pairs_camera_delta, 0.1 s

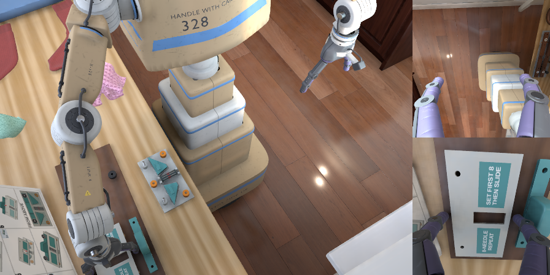R -250 332 1006, 2 50 86, 89 -40 22, 111, tips 0 -64 146, 0 63 147. L 327 -165 1025, 1 50 87, -87 43 -24, 126, tips 0 75 146, 0 -74 147. Base. Camera 1778, -1 -50 -86

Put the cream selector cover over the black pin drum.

R: position x=+0 y=+0 z=+0 rotation rx=+0.1 ry=+0.0 rz=+0.0 grip=-6 thumb thumb_x=+0 thumb_y=+6 thumb_z=+1 index index_x=+0 index_y=-4 index_z=+0 | L: position x=+0 y=+0 z=+0 rotation rx=+0.0 ry=-0.1 rz=+0.0 | base forward=+0 left=+0 turn_left=+0.0
